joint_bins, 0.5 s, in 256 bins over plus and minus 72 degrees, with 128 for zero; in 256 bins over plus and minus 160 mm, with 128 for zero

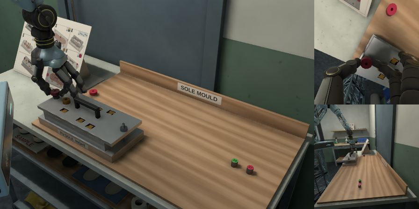R joints -90 34 -31 128 40 27 56, 285 447 120, 0 0 -100, 88 -48 0, 28, tips 0 -27 175, 30 97 176, 0 24 177, -30 94 176. Torso joints 600. Base. Camera 314 -640 729, 26 79 -55, 95 -32 0

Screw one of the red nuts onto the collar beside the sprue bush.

136 125 138 128 115 125 98 58 128 121 130 128 128 128 128 137 130 128 129 128 128 128 128 128
